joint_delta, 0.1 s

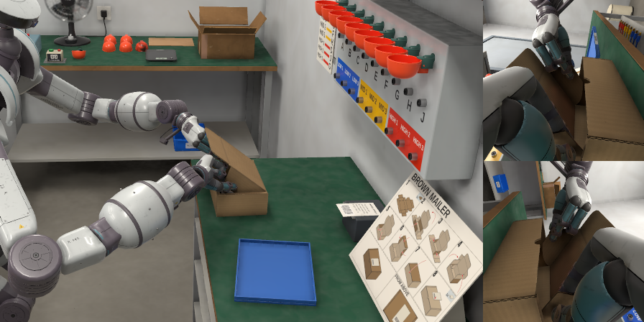R joints 63 50 -37 110 91 -29 -84, 777 -123 108, 79 31 -53, -12 93 36, 0, tips 21 41 152, 26 58 153, 9 56 78. L joints 64 45 -41 113 68 -28 -63, 773 71 103, 80 -26 -54, 6 93 -36, 0, tips 21 -40 153, 26 -58 153, 9 -56 79. Torso joints 383. Base. Camera 543 -1820 952, 14 90 -41, 99 -14 4

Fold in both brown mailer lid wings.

R504498500497503495502500t503514496i503486494m500500500 L504499499498504495503500t505483495i503515493m500501501 B500500500
